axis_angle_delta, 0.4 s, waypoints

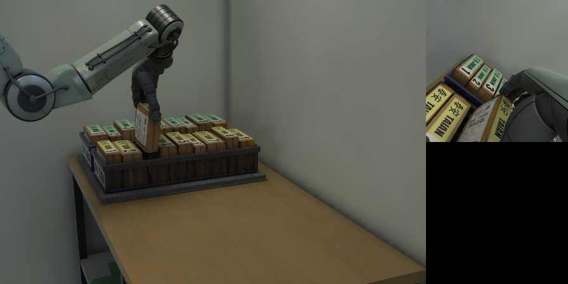R 615 132 196, 3 3 -100, 12 99 4, 115, tips 20 -18 144, 27 131 145, 5 130 148, -16 126 145. Base. Camera 68 -1221 521, 46 84 -27, 88 -48 -1

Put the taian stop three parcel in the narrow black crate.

position: -0.9 0.2 -0.4; rotation: -0.16 -0.99 -0.01 5.5; thumb: -0.3 0.6 0.1; index: 0.1 -0.9 0.3; middle: 0.0 -0.8 0.1
base: 0.0 0.0 0.0
